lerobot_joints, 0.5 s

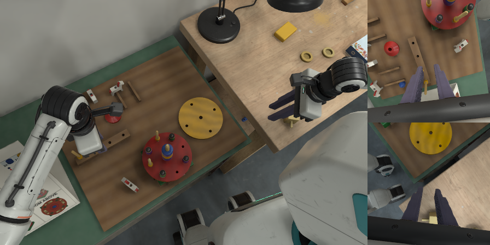R joints 115 61 -105 131 102 -73 8, 368 -173 153, 13 23 -97, 87 -50 0, 28. L joints 110 69 -100 107 100 -97 -46, 418 354 164, -1 -1 -100, -99 -10 1, 26. Torso joints 339. Base. Camera 177 234 871, 31 -17 -94, -31 -95 7
{"right_j1.pos": 115.0, "right_j2.pos": 60.7, "right_j3.pos": -105.0, "right_j4.pos": 130.6, "right_j5.pos": 101.7, "right_j6.pos": -72.7, "right_j7.pos": 8.3, "right_grip.pos": 22, "left_j1.pos": 110.0, "left_j2.pos": 69.0, "left_j3.pos": -99.5, "left_j4.pos": 106.8, "left_j5.pos": 100.2, "left_j6.pos": -96.7, "left_j7.pos": -46.3, "left_grip.pos": 20, "t1.pos": 339.0, "forward.pos": 0.0, "left.pos": 0.0, "turn_left.pos": 0.0}

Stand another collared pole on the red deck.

{"right_j1.pos": 115.1, "right_j2.pos": 60.7, "right_j3.pos": -104.9, "right_j4.pos": 130.6, "right_j5.pos": 101.8, "right_j6.pos": -72.8, "right_j7.pos": 8.3, "right_grip.pos": 22, "left_j1.pos": 108.2, "left_j2.pos": 68.8, "left_j3.pos": -101.0, "left_j4.pos": 98.7, "left_j5.pos": 97.3, "left_j6.pos": -95.0, "left_j7.pos": -54.6, "left_grip.pos": 20, "t1.pos": 338.4, "forward.pos": 0.0, "left.pos": 0.0, "turn_left.pos": 0.0}
